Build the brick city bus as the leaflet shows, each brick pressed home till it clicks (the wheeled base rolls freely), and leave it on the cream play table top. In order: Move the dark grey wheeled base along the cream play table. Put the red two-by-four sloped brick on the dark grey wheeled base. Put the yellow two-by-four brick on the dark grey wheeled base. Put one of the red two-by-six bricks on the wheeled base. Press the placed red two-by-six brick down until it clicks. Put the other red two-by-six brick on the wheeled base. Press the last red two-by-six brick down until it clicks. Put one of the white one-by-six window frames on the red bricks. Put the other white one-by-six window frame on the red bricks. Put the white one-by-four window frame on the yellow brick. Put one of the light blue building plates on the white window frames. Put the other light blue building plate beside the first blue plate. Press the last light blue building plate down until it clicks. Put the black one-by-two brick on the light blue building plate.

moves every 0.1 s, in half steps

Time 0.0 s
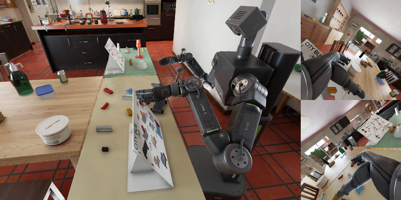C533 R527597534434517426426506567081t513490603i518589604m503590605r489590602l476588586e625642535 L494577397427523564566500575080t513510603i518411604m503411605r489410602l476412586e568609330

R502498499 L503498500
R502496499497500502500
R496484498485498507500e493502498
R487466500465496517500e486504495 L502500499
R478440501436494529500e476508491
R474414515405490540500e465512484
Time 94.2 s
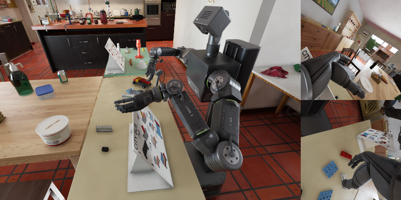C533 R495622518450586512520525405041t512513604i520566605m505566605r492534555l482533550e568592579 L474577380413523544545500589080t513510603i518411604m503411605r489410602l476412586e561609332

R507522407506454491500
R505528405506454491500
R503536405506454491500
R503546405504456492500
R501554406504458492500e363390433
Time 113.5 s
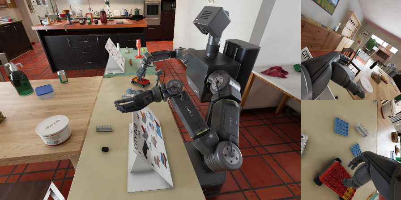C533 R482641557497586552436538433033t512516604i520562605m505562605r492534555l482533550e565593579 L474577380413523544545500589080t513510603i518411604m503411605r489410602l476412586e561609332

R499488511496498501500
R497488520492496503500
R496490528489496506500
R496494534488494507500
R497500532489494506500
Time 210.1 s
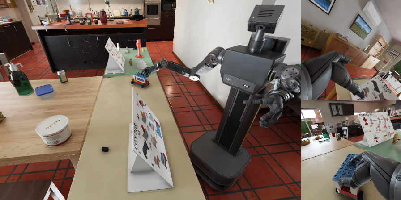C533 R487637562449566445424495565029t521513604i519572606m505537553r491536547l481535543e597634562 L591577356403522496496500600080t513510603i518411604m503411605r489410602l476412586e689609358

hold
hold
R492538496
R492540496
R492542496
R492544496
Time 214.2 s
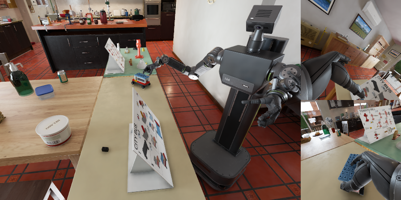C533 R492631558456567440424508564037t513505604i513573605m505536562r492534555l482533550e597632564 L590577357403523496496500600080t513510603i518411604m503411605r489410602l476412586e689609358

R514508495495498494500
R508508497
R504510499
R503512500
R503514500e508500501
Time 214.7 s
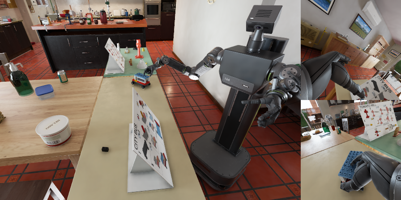C533 R493633557458567438423511563037t513505604i513573605m505536562r492534555l482533550e598633564 L589577357403523496496500600080t513510603i518411604m503411605r489410602l476412586e689609358

R503516500
R503516500
R503518500
R500522500
R500524500
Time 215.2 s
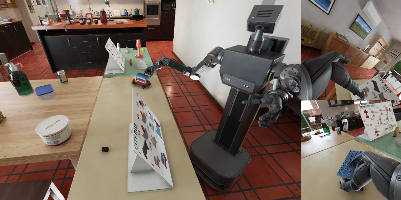C533 R494635557457566439423509564036t513505604i516572605m505536562r492534555l482533550e600633564 L590577356403523496496500600080t513510603i518411604m503411605r489410602l476412586e690609358

R500524500
Ri495502500
R497520500
Ri493502500
R497512500
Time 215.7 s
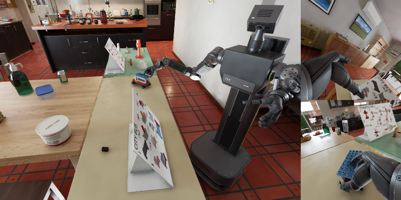C533 R494635557456566439423508564037t513505604i516573605m505536562r492534555l482533550e600633563 L590577356403523496496500600080t513510603i518411604m503411605r489410602l476412586e690609358

R497504500i493502500
R497496500i493501500
R497490500
R500486500i494501500
R501482502
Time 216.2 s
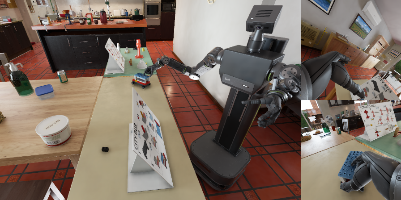C533 R493633557458567439423510563038t513505604i510575606m505536562r492534555l482533550e599632564 L589578357403523496496500600080t513510603i518411604m503411605r489410602l476412586e690609358

R501484502
Ri500499500
Ri502498499
R503496500
Ri502499500
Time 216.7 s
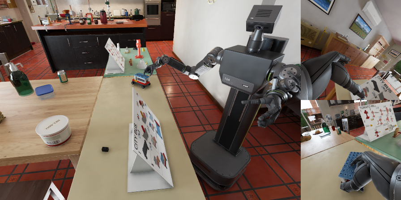C533 R493631557458567438423511563037t513505604i512573605m505536562r492534555l482533550e598632565 L589577357403523496496500600080t513510603i518411604m503411605r489410602l476412586e689609358

hold
R503494500
R503486500
R500470497500498500500
R501450492501492502500e487476520
R500440477505484504500e487458535
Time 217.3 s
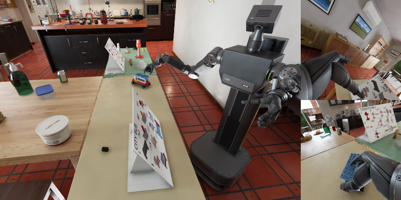C533 R493627557459567438423510562037t513505604i512573606m505536562r492534555l482533550e597630566 L589577357403523496496500600080t513510603i518411604m503411605r489410602l476412586e689609358

R498442454508474504500e485454537
R496454435509466506500e478460527
R496470425509460506500
R496482422512456506500
R496492425512456506500
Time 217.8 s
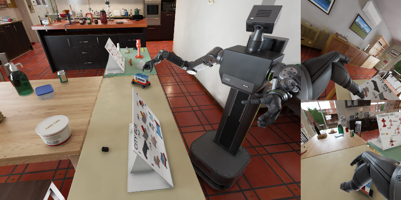C533 R492619544472570435410504543037t513505604i512573606m505536562r492534555l482533550e593622571 L589577357403523496496500600080t513510603i518411604m503411605r489410602l476412586e689609358

R495496428512456506500
R496500430510456507500
R495502428510456507500
R495502428512456506500
R496504425512456506500
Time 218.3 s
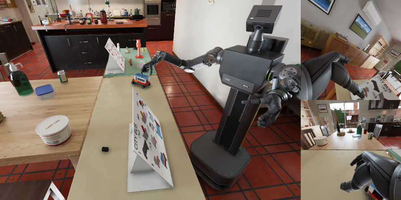C533 R492619531488574434401498516037t513505604i512573606m505536562r492534555l482533550e586618571 L589577357403523496496500600080t513510603i518411604m503411605r489410602l476412586e689609358

R496502422512458506500
R497502424509460506500
R496500425509464506500
R496500432508470504500
R498498438505476504500
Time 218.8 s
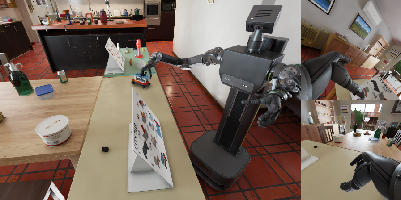C533 R491620513504580440401494484037t513505604i512573606m505536562r492534555l482533550e577613570 L589577357403523496496500600080t513510603i518411604m503411605r489410602l476412586e689609358

R500496450504484502500
R500494464502490503500
R501496479501494502500
R501496489
hold
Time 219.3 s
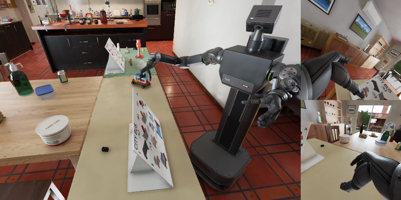C533 R491620506508581442403493476037t513505604i512573606m505536562r492534555l482533550e573610569 L589577357403523496496500600080t513510603i518411604m503411605r489410602l476412586e689609358

hold
hold
hold
B506498503
B515494509
B526490515
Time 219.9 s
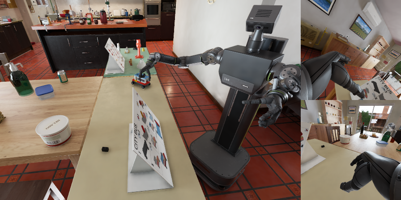C533 R488619503509581442403493475037t513505604i512573606m505536562r492534555l482533550e569610567 L589577355403522495495500600080t513510603i518411604m503411605r489410602l476412586e688609357

B536486520
B544484524
B551482528
B555480531
B558479533
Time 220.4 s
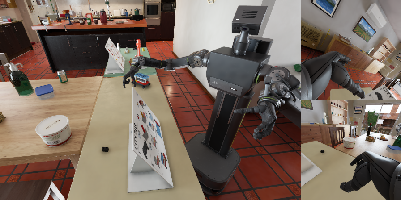C533 R461620478515581443406493466037t513505604i512573606m505536562r492534555l482533550e536610550 L575577341404523486485500599080t513510603i518411604m503411605r489410602l476412586e674609353

B558479533
B557479532
B553480530
B548483527
B540485523
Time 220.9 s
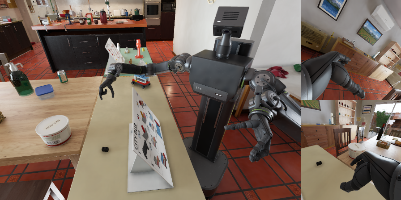C533 R431620445521581446411493455037t513505604i512573606m505536562r492534555l482533550e498610525 L561578322406523474474500596080t513510603i518411604m503411605r489410602l476412586e659609346

B531488518
B521492512
B511496506
hold
hold
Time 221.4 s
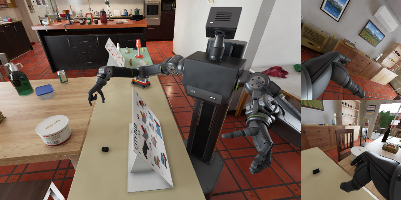C533 R423620433524581447413493451037t513505604i512573606m505536562r492534555l482533550e486610516 L557577315407523471470500595080t513510603i518411604m503411605r489410602l476412586e654609343

hold
hold
hold
Rt500499500i501501500m500500501
Rt500496500i502506500m499501511
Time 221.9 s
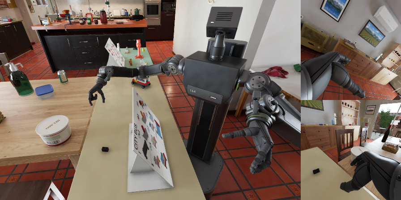C533 R423620433523581447413493451037t513505604i512573606m505536562r492534555l482533550e486610516 L558578315407523471470500595080t513510603i518411604m503411605r489410602l476412586e654609343

Rt500490500i505509500m499512529
Rt500487500i505513499m499537540
Rt500488499i505508499m501546531
Ri503506499m501542515
Ri502503499m501522501
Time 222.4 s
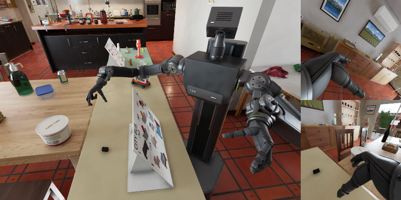C533 R423620433523581447413493451080t513490604i519587605m505579606r492534555l482533550e486610516 L558577315407523471470500595080t513510603i518411604m503411605r489410602l476412586e654609343

Rm500511500
Ri501500500m500501499
R503500498t500506501i500492501m500493500
R504504489501496502500t500511501i500486501m500488500
R508510471501492502500t500513501i500486501m500488500
